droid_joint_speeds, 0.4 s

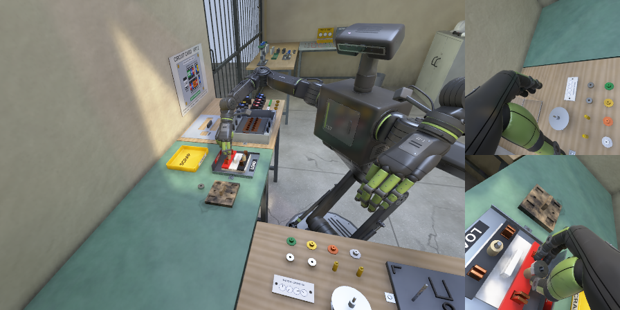R joints 110 67 -118 101 114 -46 -31, 481 -274 931, 0 -1 -100, 58 81 -1, 22, tips 15 29 124, 24 65 125, 6 67 126, -10 41 57, -22 41 51. L joints 104 85 -53 120 96 -104 35, 337 371 1172, 0 0 -100, -100 0 0, 96, tips 15 12 123, 21 -106 124, 4 -106 125, -13 -107 122, -28 -104 102. Torso joints 384. Base. Camera 739 587 1537, -25 -78 -58, -93 36 -8

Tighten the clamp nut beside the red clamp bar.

[0.11, 0.05, -0.08, 0.49, -1.50, -0.01, 2.44, 0.92, 0.000, 0.000, 0.000, 0.000, 0.000, 0.000, 0.000, 0.000, 0.000, -0.002, 0.003, -0.003, 0.000, 0.000, 0.000, 0.00, 0.00, 0.00, 0.00, 0.00, 0.00, 0.00, 0.00, 0.000, 0.000, 0.000, 0.000, 0.000, 0.000, 0.000, 0.000, 0.000, 0.000, 0.000, 0.000, 0.000, 0.000, 0.000, -0.001, 0.000, 0.000, 0.000]
